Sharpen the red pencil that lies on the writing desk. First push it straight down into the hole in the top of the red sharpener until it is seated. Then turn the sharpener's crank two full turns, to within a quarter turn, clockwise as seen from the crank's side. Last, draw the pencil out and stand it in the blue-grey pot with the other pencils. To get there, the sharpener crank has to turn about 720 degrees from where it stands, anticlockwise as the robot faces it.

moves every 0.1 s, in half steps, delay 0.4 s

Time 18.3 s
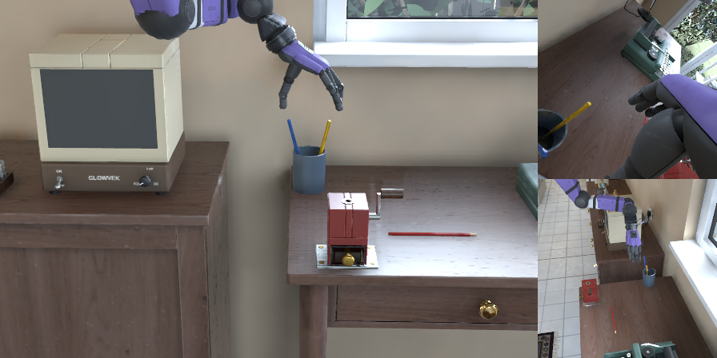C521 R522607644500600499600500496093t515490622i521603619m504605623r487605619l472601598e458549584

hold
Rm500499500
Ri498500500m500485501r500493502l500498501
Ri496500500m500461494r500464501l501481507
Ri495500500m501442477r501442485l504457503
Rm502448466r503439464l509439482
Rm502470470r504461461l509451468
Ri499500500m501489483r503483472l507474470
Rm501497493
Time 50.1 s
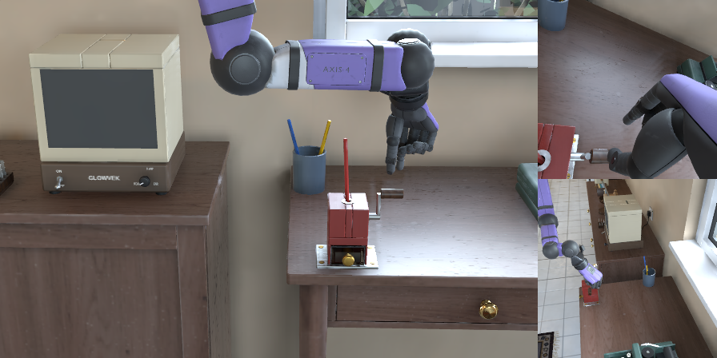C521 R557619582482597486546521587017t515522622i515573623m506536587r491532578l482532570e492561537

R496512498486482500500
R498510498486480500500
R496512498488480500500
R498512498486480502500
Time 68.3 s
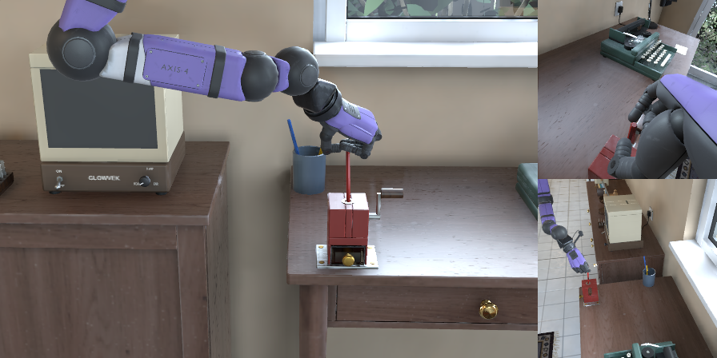C521 R535612580494590544599500515008t517528604i518568605m507535585r492530576l482532569e434554531

hold
Rt500502500i500499500
Rt500503499i500497499m500500498r500500499l501500499
Rt500503500i500497500m499500500r499500500l501500501
Rt500502499i500498499m500500499r500500499l501500500
Rt500499500i500500501m500500501r499500500l500500501
Rt500501499i500498499m500500499r500500499l501500499
Rt500502501i500496500m500500501r499500500l500500501
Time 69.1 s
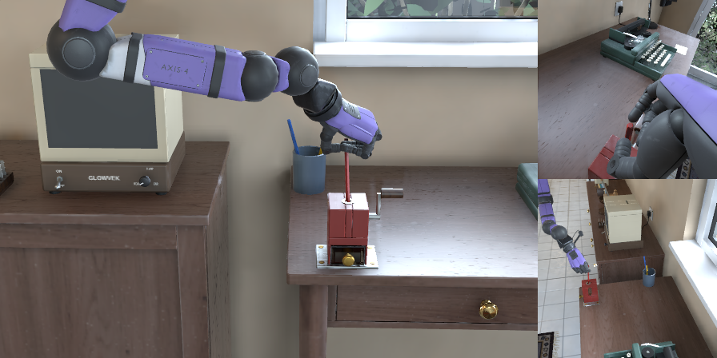C521 R535612580494590544599500515007t517530604i518566605m507536586r492531578l482532570e434554531

Rt500504500i500495499r501500500
Rt500504501i500496500r501500500
Ri501495499r500500499
Rt500502500i501495499r499500500
Rt500502500i501495499
Rt500503500i500495499
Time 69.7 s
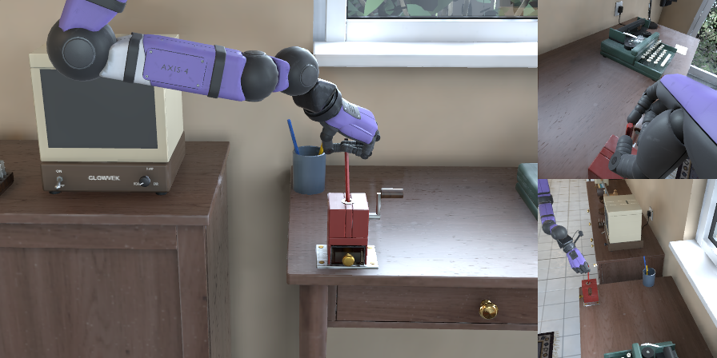C521 R535612580494590544599500515001t517533604i518561604m506536587r491531578l481532571e434554531

Rt500504500i500496499
Rt500501499i500498499m500500499r500500499l501500499
Rt501502497i501497497m500499496r501499496l502500497
Rm500498496l502499496
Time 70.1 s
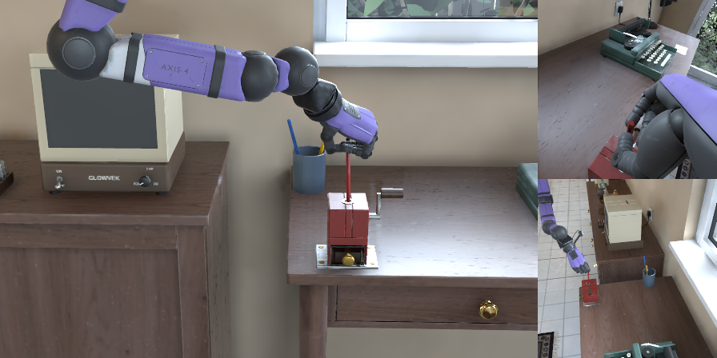C521 R535612580494590544599500515000t517536604i519556604m507536587r491531578l481532571e434554531

Rt501505498i501495497m500498496r500499496l502499496
Rt500504499m500498496r500499496l502499496
Rm500498496r500499496l502499496
Ri501496498m500499496r500499496l501500496
Rm500499496r500499496l501500497
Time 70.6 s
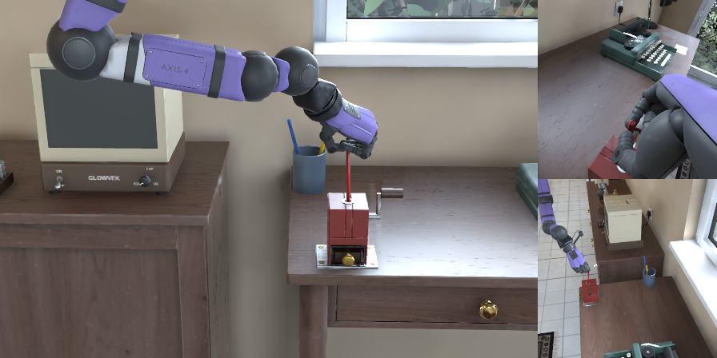C521 R535612580494590544599500515000t518537603i520555603m507534583r492531575l483531567e434554531

R500496500m500499496r500499496
R500490500m500499496r500499496l500500498
R500484498
R502480496
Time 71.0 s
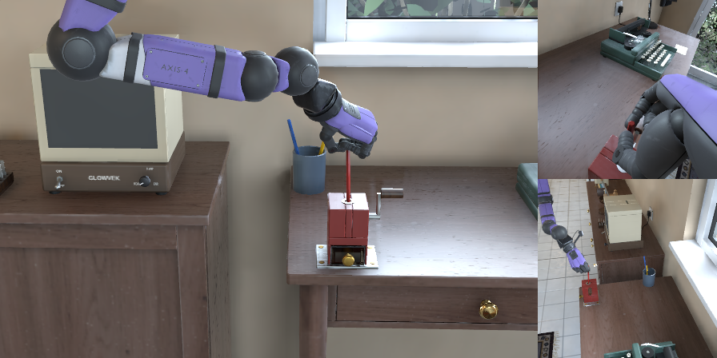C521 R535612580494590544599500515000t518538604i520555603m507533578r492529571l483530562e434554531

R502474496m500501498r500500497l501501499
R502468496
R502464496
R502462496
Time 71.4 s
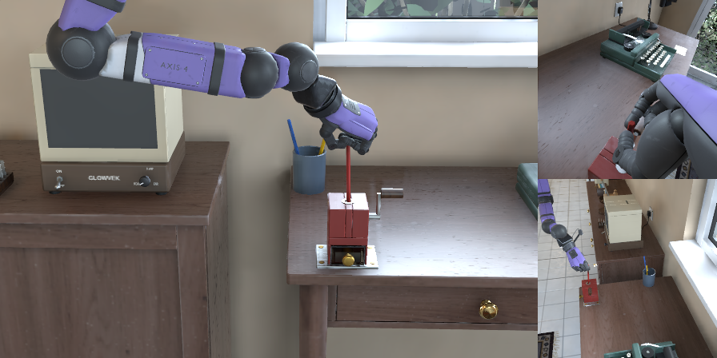C521 R535610579494590544599500515000t518538604i520555603m507532574r492528568l483530560e434554532

R502462496
R500460498
R500462500
R500466500
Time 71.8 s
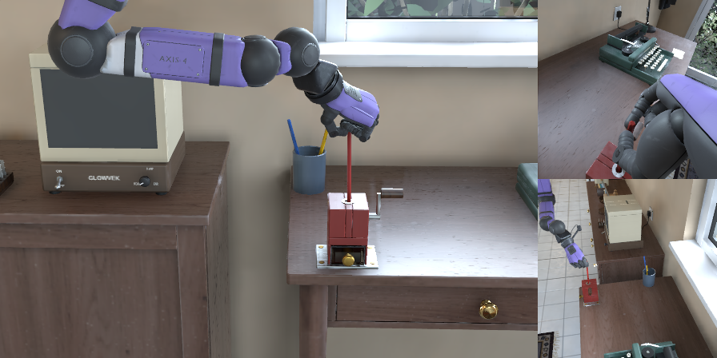C521 R536603578494590544599500514000t518538604i520555603m507533573r492529566l483531558e434554535

R500476500
hold
hold
hold
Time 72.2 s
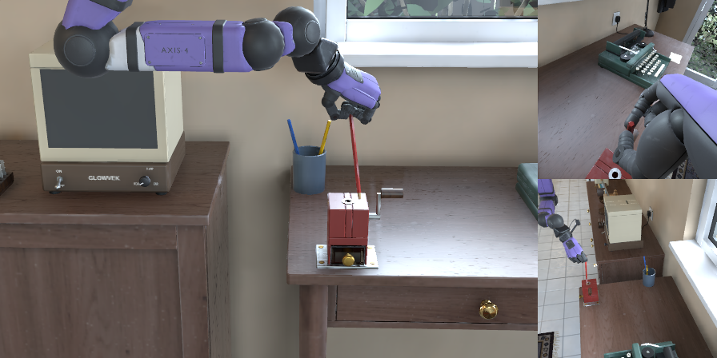C521 R536595578494590544599500514000t518538604i520555603m507533573r492529566l483531558e435555538

R512488508
R528478514500498498500
R554480527498498494500
R567494539498498492500
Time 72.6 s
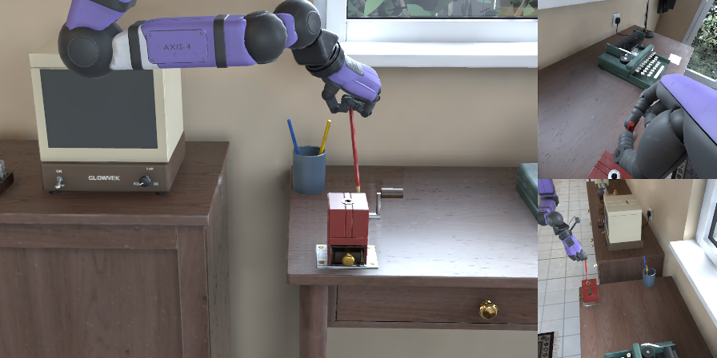C521 R536594578494590544599500514000t517538604i520555603m507533573r492529566l483531558e436555539

R575504551500498492500
R577506557500498494500
R573504561500498494500
R569504565498498494500
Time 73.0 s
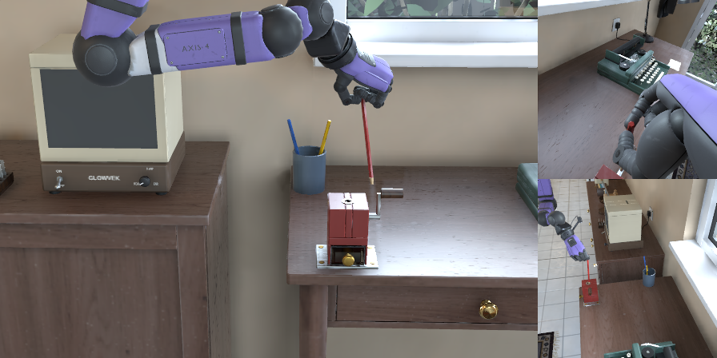C521 R545591583496590543599497516000t517538604i520555603m507533573r492529566l483531558e445558533

R563504571498498494500
R559504577498498494500
R551502581498498496500
R541502585498498496500
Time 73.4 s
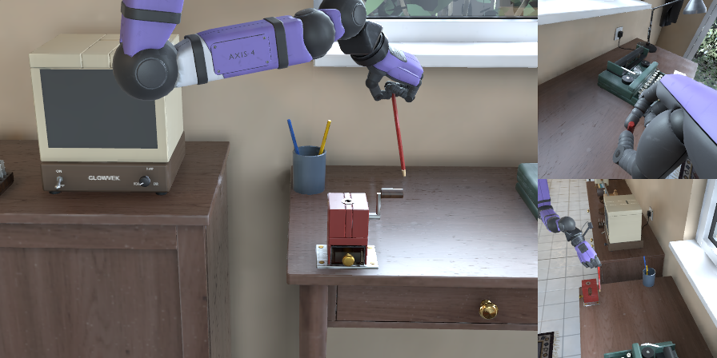C521 R559592595499590543598493517000t517538604i520555603m507533573r492529566l483531558e461562531

R533500589498498498500
R523502590496498498500
R515500594496498498500
R503500596496496500500
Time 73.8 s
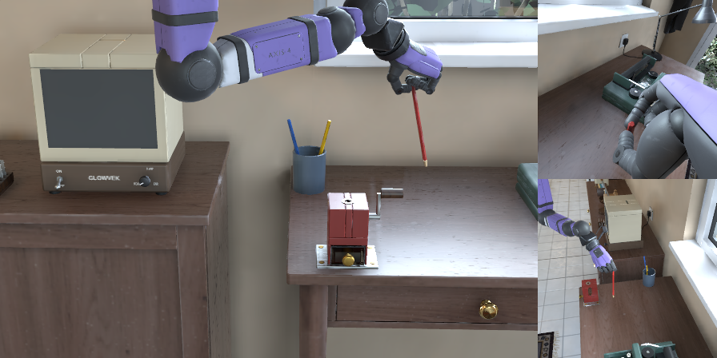C521 R570593611500591541598491519000t517538604i520555603m507533573r492529566l483531558e475563536

R491500594496496500500
R479500592496496502500
R465500589496498502500
R459498585494498502500
